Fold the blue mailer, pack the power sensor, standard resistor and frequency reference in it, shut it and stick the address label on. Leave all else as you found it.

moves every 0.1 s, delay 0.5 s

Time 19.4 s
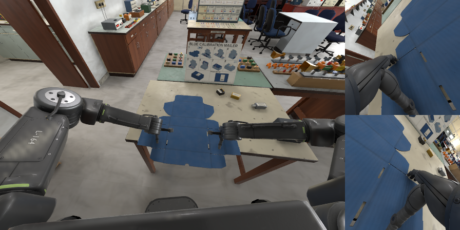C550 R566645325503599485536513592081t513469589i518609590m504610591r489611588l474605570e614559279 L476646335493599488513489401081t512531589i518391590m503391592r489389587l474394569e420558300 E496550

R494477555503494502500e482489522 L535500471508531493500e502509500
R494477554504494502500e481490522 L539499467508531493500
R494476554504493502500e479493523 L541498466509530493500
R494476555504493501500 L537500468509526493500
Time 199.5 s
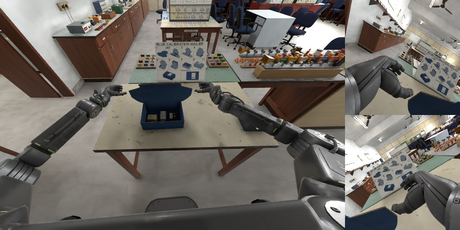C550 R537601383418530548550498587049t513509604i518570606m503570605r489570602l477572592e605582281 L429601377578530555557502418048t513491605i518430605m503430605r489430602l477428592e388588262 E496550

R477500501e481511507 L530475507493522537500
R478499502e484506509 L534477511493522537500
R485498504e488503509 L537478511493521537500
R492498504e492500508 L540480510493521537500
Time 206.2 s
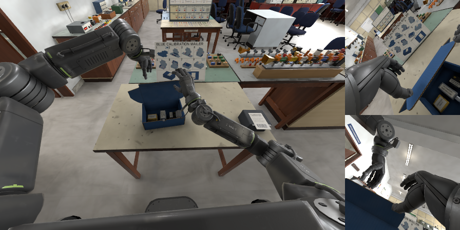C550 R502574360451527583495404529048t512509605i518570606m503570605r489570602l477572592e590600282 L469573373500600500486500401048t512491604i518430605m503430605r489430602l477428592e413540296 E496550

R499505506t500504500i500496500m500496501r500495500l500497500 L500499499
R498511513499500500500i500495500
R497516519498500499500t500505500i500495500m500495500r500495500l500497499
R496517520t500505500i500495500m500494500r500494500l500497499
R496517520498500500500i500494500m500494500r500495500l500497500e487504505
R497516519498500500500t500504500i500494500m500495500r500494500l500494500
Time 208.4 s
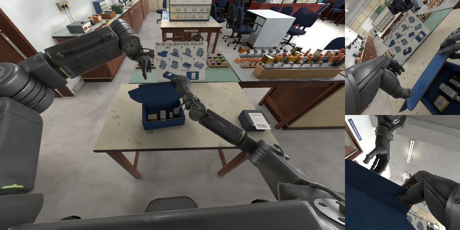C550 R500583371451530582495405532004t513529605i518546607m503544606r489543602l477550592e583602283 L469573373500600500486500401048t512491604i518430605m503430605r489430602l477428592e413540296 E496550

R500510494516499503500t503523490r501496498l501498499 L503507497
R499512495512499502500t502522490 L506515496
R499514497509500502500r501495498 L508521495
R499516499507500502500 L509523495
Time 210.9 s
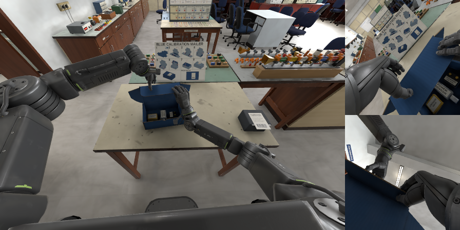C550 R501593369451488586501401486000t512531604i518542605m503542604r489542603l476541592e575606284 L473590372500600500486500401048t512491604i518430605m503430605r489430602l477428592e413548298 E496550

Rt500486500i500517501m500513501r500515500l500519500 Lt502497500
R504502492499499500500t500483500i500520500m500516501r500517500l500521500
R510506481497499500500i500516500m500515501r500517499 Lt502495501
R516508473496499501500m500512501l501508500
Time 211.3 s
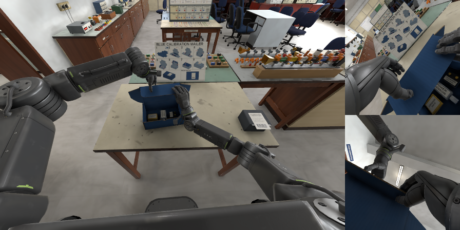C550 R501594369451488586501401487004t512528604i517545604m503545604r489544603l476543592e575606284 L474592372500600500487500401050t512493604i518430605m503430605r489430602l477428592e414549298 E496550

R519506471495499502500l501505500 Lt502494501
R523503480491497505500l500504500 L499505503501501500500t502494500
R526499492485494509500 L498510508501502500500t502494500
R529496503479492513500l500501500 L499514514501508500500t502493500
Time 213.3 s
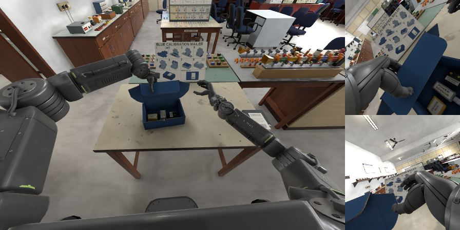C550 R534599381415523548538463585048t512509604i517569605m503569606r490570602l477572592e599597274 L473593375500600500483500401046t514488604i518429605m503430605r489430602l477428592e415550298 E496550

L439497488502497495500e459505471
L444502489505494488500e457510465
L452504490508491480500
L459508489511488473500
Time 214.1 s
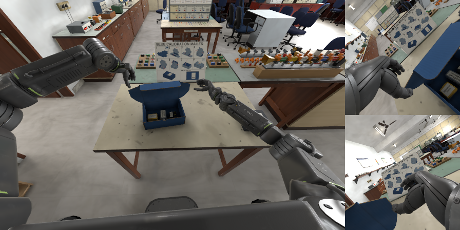C550 R535602389410521539536483592048t512509604i517569605m503569606r490570602l477572592e597591283 L447582368509600504491505400047t513490604i518431605m503430605r489430602l477428592e395546285 E496550

L474517491515483465500
L482520495515484465500
L491525500515485465500
L501531508515485465500
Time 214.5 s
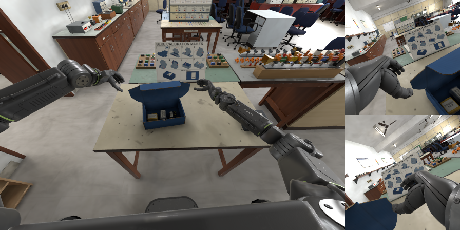C550 R535601389410521539536483592048t512509604i517569605m503569606r490570602l477572592e597591283 L435585366542588523514520403047t513490604i518431605m503430605r489430602l477428592e382555270 E496550

L506537515515484465500
L503533513511485472500
L499522507
hold
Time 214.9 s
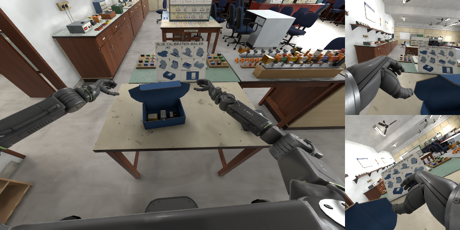C550 R535601389410521539536483592048t512509604i517569605m503569606r490570602l477572592e597591283 L428591365565559548542525413047t513490604i518431605m503430605r489430602l477428592e376565257 E496550

L500502499501498498500
hold
hold
R490499498499500500500t500505500i500496500m500496499r500496500l500497500 L511499503499499499500t500496500i500504500m500504500r500504500l500503500
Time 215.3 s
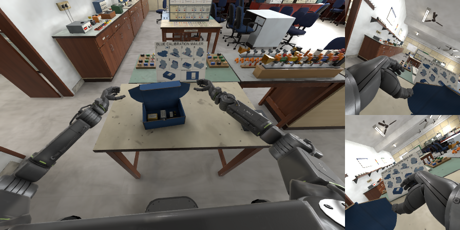C550 R535602389410521539536483592048t512509604i517569605m503569606r490570602l477572592e597591283 L429600369572524565563518424047t513490604i518431605m503430605r489430602l477428592e387594253 E496550

R480499497497500499500t500506500i500495500m500495499r500495500l500496500 L520499506498499499500t500495500i500505500m500505500r500505500l500504500
R472498497496500499500i500495500m500495500l500496500e495487513 L528499508497499499500t500495500i500505500m500505500r500505500l500504500
R471499497496500499500t500504500i500495500m500496500r500495500l500496500e493489513 L530499508496499499500t500496500i500505500m500505500r500505500l500504500
R470499496496500499500t500504500i500495500m500496500r500495500l500496500e490493513 L530498508496499499500t500496500i500505500m500505500r500505500l500504500
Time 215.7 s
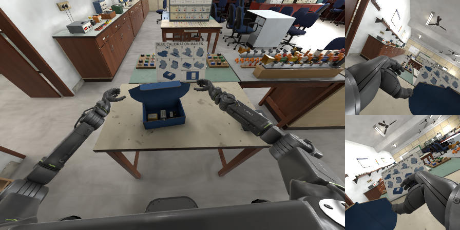C550 R535601389410521539536483592048t512509604i517569605m503569606r490570602l477572592e597591283 L429601370571521567565517426047t513490604i518431605m503430605r489430602l477428592e391600252 E496550

R471499496497500499500i500495500m500495500l500496500 L528499507496499499500i500505500m500505500r500505500l500504500
R480499497t500503500i500495500m500495500r500495500l500496500 L520498504t500496500i500505500m500505500r500505500l500504500
Rt500503500i500495500m500496500r500496500l500496500 Lt500496500i500505500m500505500r500505500l500504500
R497498498499500500500t500503500i500495500m500495500r500496500l500496500 Lt500496500i500505500m500505500r500505500l500504500
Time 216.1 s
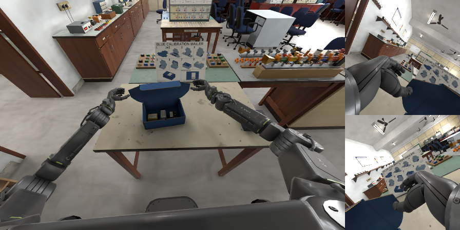C550 R529601389411522539536486592038t512514604i517565605m503565605r490565602l477568592e597588286 L435602372570522568566514426038t513486604i518436605m503435605r490435602l477432592e394602254 E496550

Rt500503500i500495500m500495500r500496500l500496500 Lt500496500i500505500m500505500r500506500l500504500
Rt500503500i500495500r500496500l500495500 Lt500496500i500505500m500505500r500506500l500505500
Rt500504500i500495500m500495500r500496500l500495500 Lt500496500i500505500m500505500r500506500l500505500
Ri500495500m500495500r500496500l500495500 Lt500496500i500505500m500505500r500506500l500505500
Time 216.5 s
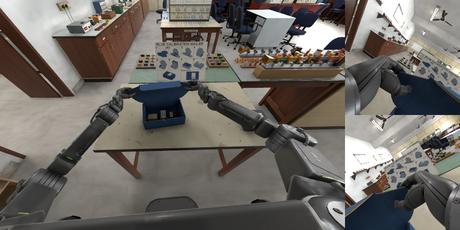C550 R520602388411525538536489593029t512518604i517558605m503559605r490560602l477563592e594586289 L444602374570524567567510427028t513482604i518442605m503441605r490441602l477437592e399603259 E496550

R500500499500501500500t500504500i500495500m500495500r500496500l500500499 Lt500496500i500506500m500505500r500506500l500506500
R500500496500506501500t500504500i500495500m500495500r500496500l500501500 L502500496500494499500t500496500i500506500m500505500r500506500l500506500
R499500493499512501500t500504500i500495500m500495500r500496500e496514494 L503500494499488498500t499500500i500506500m500505500r500506500l501501500
R499500491498516502500t500504500i500494500m500495500r500496500e493521491 L505500492498484498500i500505500m500505500e526523496
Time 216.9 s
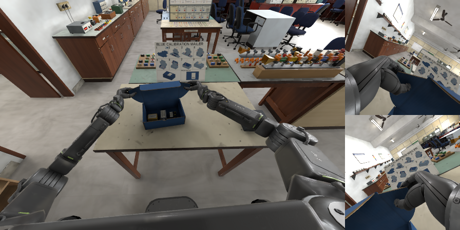C550 R519601388411525538536490593021t512521604i517553605m503554605r490555602l477559592e594585290 L444602374570524567567510427019t513478604i518447605m503446605r490447602l477441592e399603260 E496550

R499500490498518502500t500504500m500495500r500495500e489525491 L505500491498482498500t500495499i500503499m500501500r500502499l501502499e529522498
R497500490498518502500t501503499m500500499r500492500e484527491 L506500492498481497500t501486496i499505497m500501498r501504498e532521499
R496500490498519501500t502512496i499493496m500499498l500499500e480528492 L507500492499481497500t503479493i499509495m500502497r501504498l500502499
R495499491498519501500t503520493i499489495m500498498r500498499e477525494 L507500493499481497500t503477491i499508495m500503497
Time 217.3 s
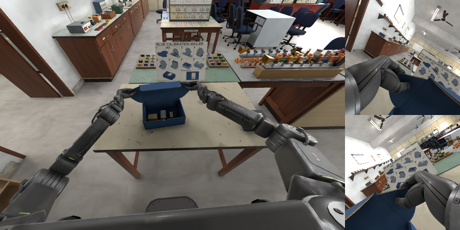C550 R520602387412525541540490591010t513526604i517547606m503548605r490550602l477557592e594586289 L444602374568524570570510429009t513475605i518454606m503453605r489454603l476448592e400604259 E496550

R495499491498519501500t503521492i499490495r501496498l500499500 L507500493499480498500t503477492i500508496m500504499
R494499491498519502500i500494497m500496498r501494497l500498500 L507499494498480498500t503480492i500506497r501505498
R494499491498519502500i500493497m501495498r501494497 L508499494498481498500t503481493r501506497l500502500
R493499491498518501500 L509499494498483498500m501505498
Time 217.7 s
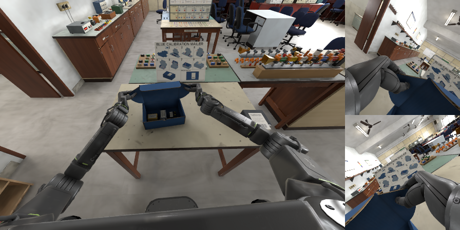C550 R519602385422524558558493581006t512526605i518545606m503544605r489546603l477557592e591593286 L445602372553524581583506444004t512474604i517459605m503456604r489456602l477449592e408612258 E496550

R492498491498515501500r501494497l500498499 L510499494499485498500
R490498491499510501500 L512498494499490499500l500502500
R489499490 L513498495e515501505
R488499490i498491497m500494498e486509497 L514499495500498499500i499509497m500506497r500505498e509501504
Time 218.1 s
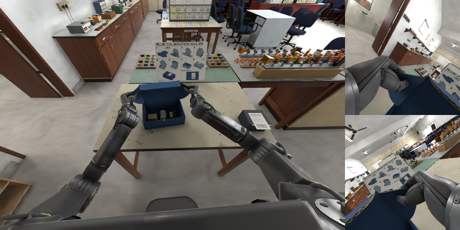C550 R518602383436525573574496567000t512530604i517541604m503544604r489546603l477555592e584601284 L447602370534525591593504464000t512471604i518460604m503457604r490455603l477447591e421617258 E496550

R487499490e486511495 L515499495
R487500491e485511494 L515500496
R486500491i499489495r500498499e485510494 L515500496i498511495r500502499l500501500
R486501491e484509494 L516501497
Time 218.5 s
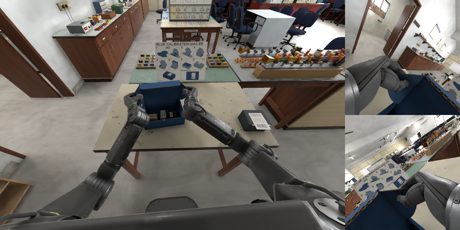C550 R517602380448526581584498554000t513531603i519541605m504544604r489546603l477553591e576605285 L450602369519526595598502479000t513469604i518459604m504457604r490456602l477449592e432620260 E496550

R486501492e485509495 L516500497t501482493i497510496
R489500494e489506497 L513500498
Rt499516494m500494497 Lt499483493i496513494m501507496l500501500
R492499497 Lt499486494m501510495
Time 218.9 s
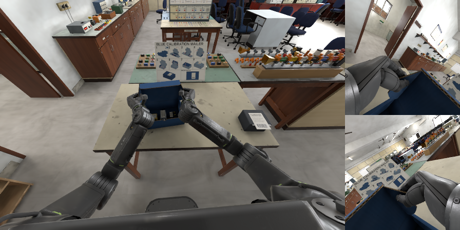C550 R513602378449526582585498553000t514531603i517542606m504542604r490542601l476553591e572608283 L454602367518526595598501481000t514469604i519458605m503459604r490459601l477450592e435620261 E496550

hold
Rt498515494i495485493m500492495
hold
R494502494t497512495i495485494 L507503496t499488496i498514495m502509496
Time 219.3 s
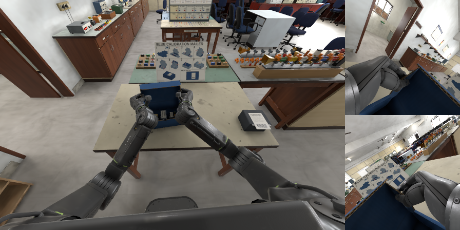C550 R511603376450526583586498552000t516532603i521545606m504544605r490541601l476553591e568611281 L457602367517526595598502482000t514467603i517454607m503455605r489458601l477451592e437621261 E496550

R495506485t498510496i496486495m500491496r500500501 L509508487t498490496i498513495
R497513477502497500500t498509497i498486495m500493497e501514479 L511513480501503500500t498491497m501508496
R498518474503497500500t499508497i501487495e501518472 L511518477503503501500m500509495r501501500
R499523476505497501500t500507498m500490495r501498499 L510522478505503501500t499492497i498513495m500511494
R499525479505496501500 L509526480505504501500
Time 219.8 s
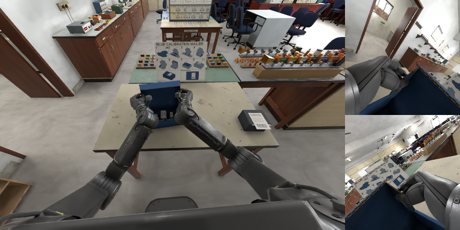C550 R510603376451526583586498551000t515533603i520546606m504545605r490542601l476553591e567612281 L457602367516526595599502483000t514467603i519454607m502455605r489458601l477452592e438621261 E496550

R499527481506495501500t500507498 L508528482505506501500t501492498
R500529484506492500500r499500500 L507530485505508501500t502493498m501510494
R499526488504492500500m501492496r500501500 L506527489504509501500m500510495
R498518493502493500500t501508498 L505518494
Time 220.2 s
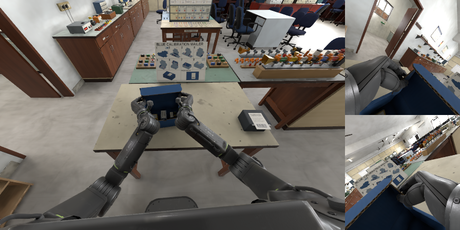C550 R511606370451525583586497552003t513532603i519548607m504547606r489542602l476553591e568615275 L459605361516524596598502483002t512468603i519452607m503454606r489458601l477452592e438623256 E496550

hold
L504504501
Rt503510497i497485495
hold
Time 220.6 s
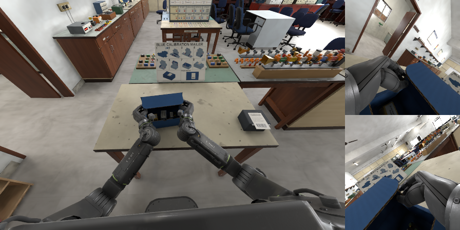C550 R512613364448518583584493554004t512531604i519548607m503545605r490541601l476553591e571619267 L460613355519517597598506480004t511470604i519452607m504454606r490459601l477452592e435625248 E496550

Rt502507498i498488496m501494497
Rt500502499i501496499m500498499
Rt499499500i502501500m500501500
Rt499499500i501502500m500502500r500502500l500502500
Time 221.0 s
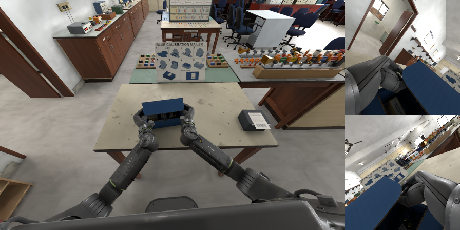C550 R512618362444515582582492557005t511529604i519548607m503545605r490542601l476553591e573620265 L461617353523515596597507476005t512471604i519451607m502456605r490459601l477452592e433626245 E496550

Rt499498500m500502500r500503500l500503500
Rt499498500i500500499m500502500r500504500l500504500
Rt499494500i500504499m500507500r500508500l500506500 Li498515494
Rt500489500i500510497m500512500r500510500l500510500
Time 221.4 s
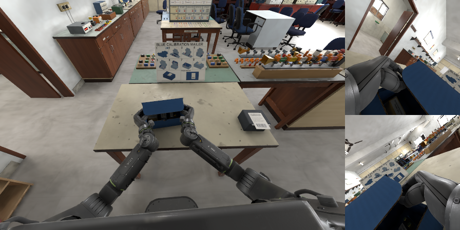C550 R512618362444516581582492557006t513529604i518548607m504545605r490542601l476553591e573620264 L461618353523515596597507476005t512471604i519451607m502456605r490459601l477452592e433626245 E496550

Rt500485500i500516497m500515500r500519501l500515501 Li497516494m502507496
Rt501483500i499518495m500517500r499521501l500516500
Rt501482500i498521496m500516500r500517501l501515498
Rt501486500i498513499m500516500r500516500l501510497 Lt502490497i502510496
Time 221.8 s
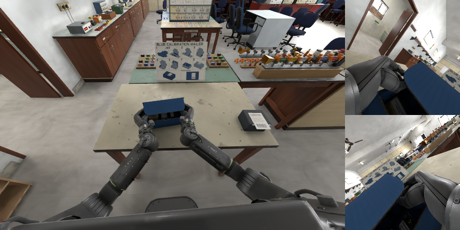C550 R512618362443516581581493558012t512527604i519554608m503548605r490545601l476556591e573620264 L461618353523515596597507476004t512471604i519453607m502456605r490459601l477452592e433626245 E496550

Rt500493500i499504502m500515499r500510500l501505498 Li503508497
Ri500497503m500512498
Rm500502499l500499501 Lt500490498i500510496
Rm500496500l500498501
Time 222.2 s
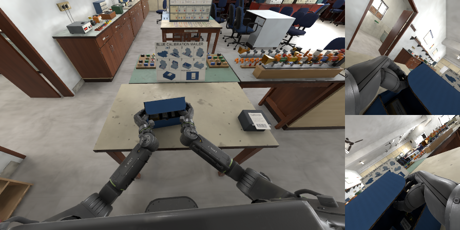C550 R511618362443516581581493559041t512513605i519569604m503564606r490562602l476571592e573620264 L461618353524515596597507475001t512471604i515456606m503457604r490459601l477452592e433626245 E496550

R501499498l500499501
R504498493
R508497488
R512496484 Lt499489496i499511495
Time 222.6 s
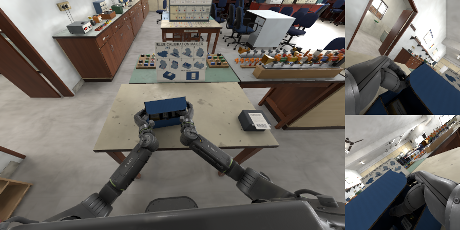C550 R511618362443516580581492559069t513500605i518581604m503583605r490578602l477580589e573620264 L462618353524516596597506475001t514471604i517456606m503458604r490459601l477452592e433626245 E496550

R514496483500499499500
R515494484500495495500
R517492486500489490500
R520489490499481484500
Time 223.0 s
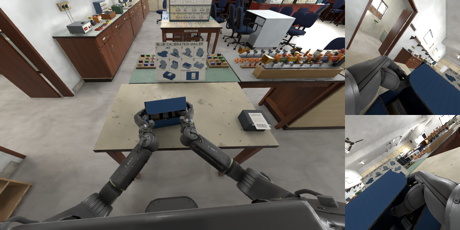C550 R512618361443516580580493559066t512500605i518578605m503579605r490578602l477579590e574620264 L462618353524516596597506475001t514471605i518456606m503457604r490459601l477452592e433626245 E496550

R523487493499475479500
R524485495499471475500
R524484495499469473500
R524484495499469472500
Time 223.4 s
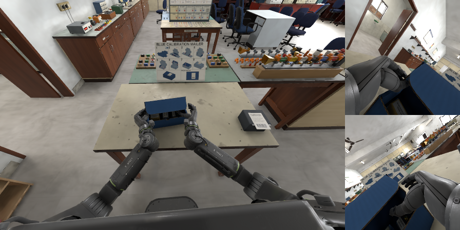C550 R516617356442517579579491560066t512500605i518578605m503579605r490578602l477578590e579619260 L462618353524516596597506475001t514471604i518457606m503458604r490459601l477452592e433626245 E496550

R522483495498469472500
R516481497495471473500
R508477499492475473500
R495472503488480473500e502434536
